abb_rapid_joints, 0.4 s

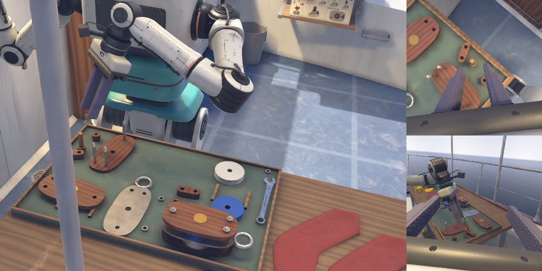R joints -4 40 80 138 -45 89 -5, 252 -280 333, 60 80 -7, 79 -60 -7, 128. L joints 81 21 -63 122 -103 99 55, 382 -13 130, 27 -29 -92, -66 -75 5, 36. Torso joints 297. Base. Camera 1278 471 770, -80 -17 -58, -26 96 8
T_ROB_R: MoveAbsJ [-3.8,40.3,79.6,137.6,-45.0,88.8,-5.4], vmax, fine, tool0;
T_ROB_R: g_MoveTo 128.0;
T_ROB_L: MoveAbsJ [80.8,20.5,-63.4,122.0,-103.4,99.5,54.5], vmax, fine, tool0;
T_ROB_L: g_MoveTo 36.1;
Set_torso [297.3];
Set_base [0.0,0.0,0.0];

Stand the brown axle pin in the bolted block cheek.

T_ROB_R: MoveAbsJ [-3.9,40.0,79.6,137.7,-45.0,88.9,-5.6], vmax, fine, tool0;
T_ROB_L: MoveAbsJ [83.9,18.4,-68.2,119.3,-103.2,99.4,55.7], vmax, fine, tool0;
